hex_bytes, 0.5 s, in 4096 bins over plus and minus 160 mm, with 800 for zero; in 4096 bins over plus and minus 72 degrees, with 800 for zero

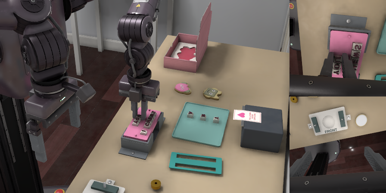R -179 544 629, 0 100 0, -43 0 -90, 110. L -16 733 955, 0 100 0, 95 0 -31, 17. Base. Camera 795, 0 57 82, 100 0 0

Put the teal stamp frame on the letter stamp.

8008008008008008000007FC801767801801807B65800800800
